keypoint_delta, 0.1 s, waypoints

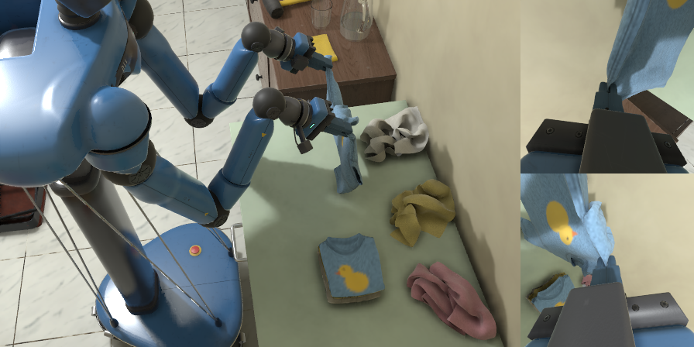R 161 1038 875, 82 56 11, 56 -83 8, 4. L 130 1037 1104, 82 56 11, -55 83 -7, 3. Base. Camera 2172, -4 81 58, 100 5 0

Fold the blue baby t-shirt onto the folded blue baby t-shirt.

R449532490505492500499500500 L449532489505492502499500502 B500501500
